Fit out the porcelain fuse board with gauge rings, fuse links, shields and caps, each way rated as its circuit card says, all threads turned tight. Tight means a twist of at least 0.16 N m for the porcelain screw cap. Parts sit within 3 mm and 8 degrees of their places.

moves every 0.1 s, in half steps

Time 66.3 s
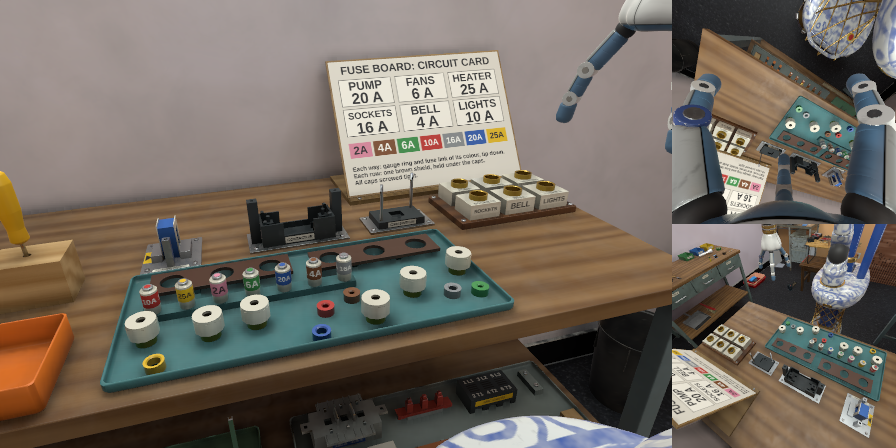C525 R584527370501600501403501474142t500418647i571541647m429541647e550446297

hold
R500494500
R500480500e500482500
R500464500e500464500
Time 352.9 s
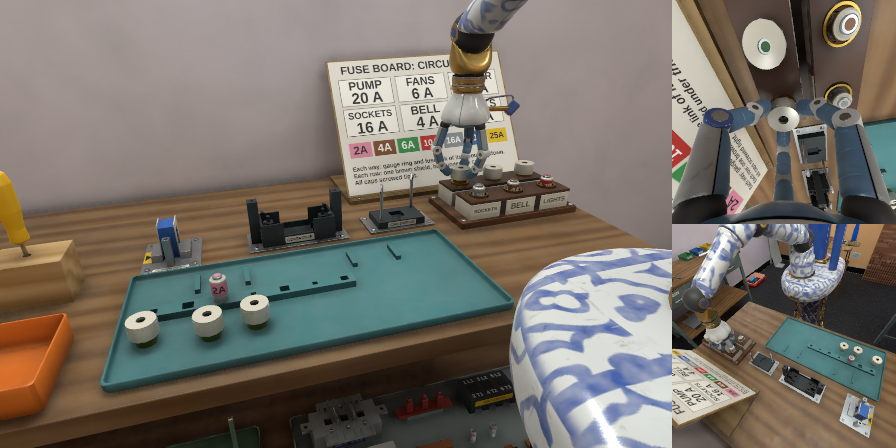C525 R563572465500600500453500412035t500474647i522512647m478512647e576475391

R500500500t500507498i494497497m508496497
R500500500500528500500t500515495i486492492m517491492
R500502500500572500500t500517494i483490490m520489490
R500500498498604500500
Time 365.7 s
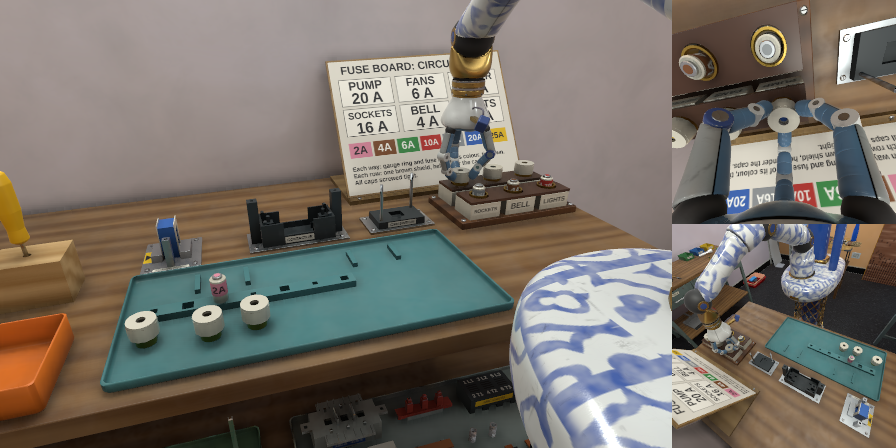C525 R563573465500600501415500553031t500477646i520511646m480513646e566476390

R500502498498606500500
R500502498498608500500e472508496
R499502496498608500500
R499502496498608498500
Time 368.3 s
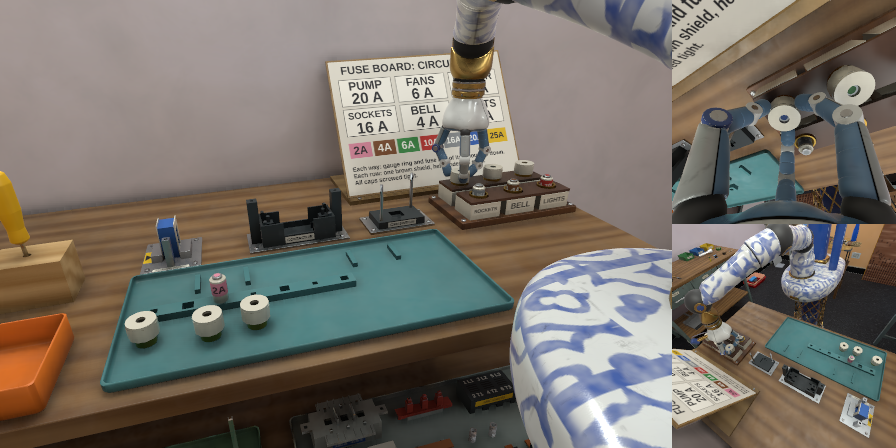C525 R563573465500600500573500432035t500474647i526507646m483516646e550485388

Rt500498500i501502500m498501500
Rt500496499i502505500m494501500
Rt500495500i501506500m493500501
Rm493499501
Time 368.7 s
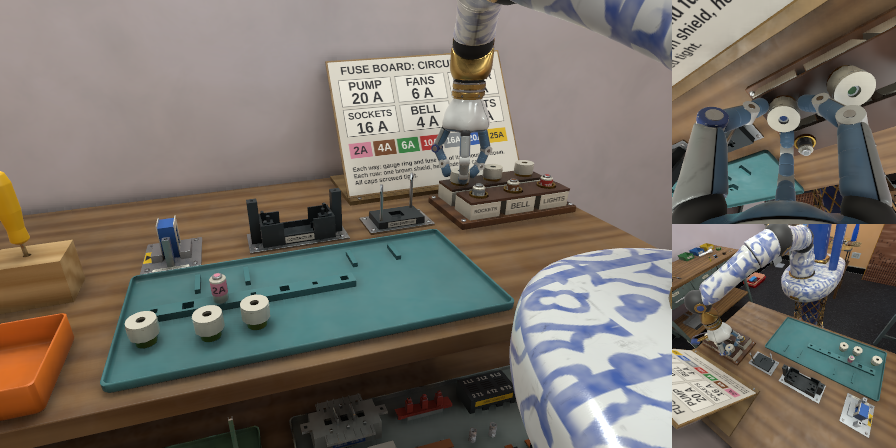C525 R563574464500600500573500432042t500471646i527512646m478517646e550485388

R500484500500496500500t500499500i499503500
R500464498500490500500t500499500i500502500m497500500e494488493
R486448485500474500500m497500500e485468479
R465442465500454500500i501501500
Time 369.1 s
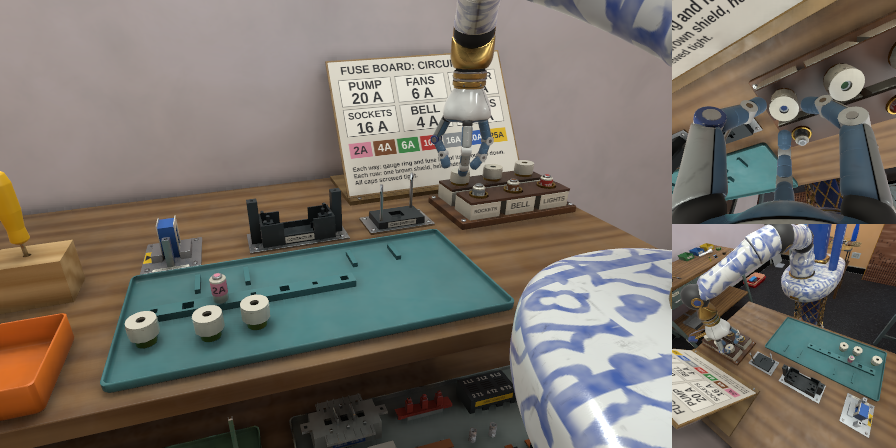C525 R562567463500600500579500439046t500469646i527515646m474516646e549482386

R447450446500442500500
R433470429500444500500
R422488419500446500500
R419496416500448500500
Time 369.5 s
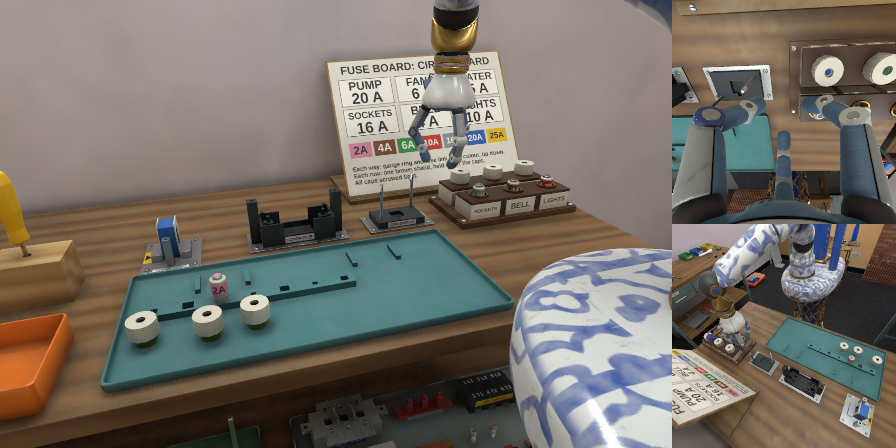C525 R549560450500600501597500474048t500468646i528515646m472516647e540468374

R421500415498448500500
R422500417498446498500
R422500417498446498500e472468439
R422500417498446500500e476470440
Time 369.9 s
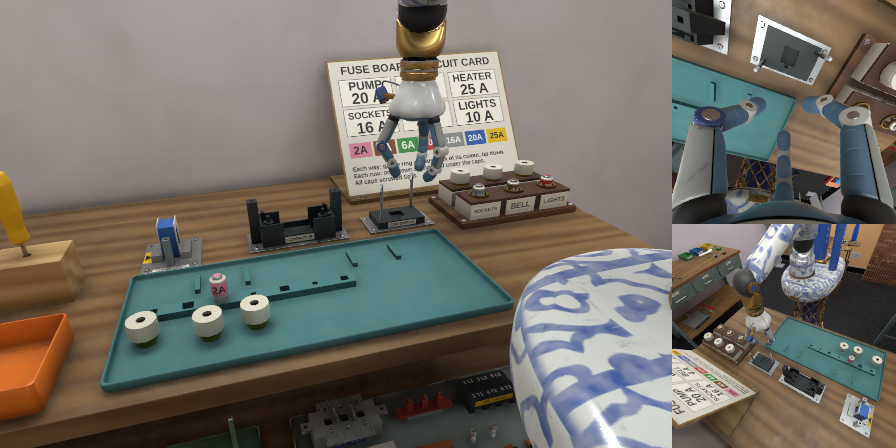C525 R532560433500600501599500512048t500468646i528516646m472516647e534460360

R422500417500448500500
R422500419500448500500
R422500417498446500500
R424498419498448500500
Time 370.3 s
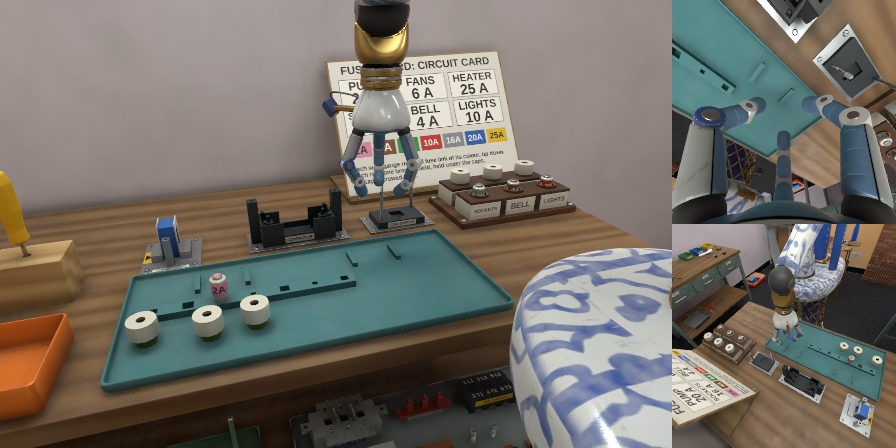C525 R515560416500600501587499549048t500468646i528516646m472516647e531454348

R424498419498448500500
R422500419498448500500
R422500419500452500500
R422502419500458500500
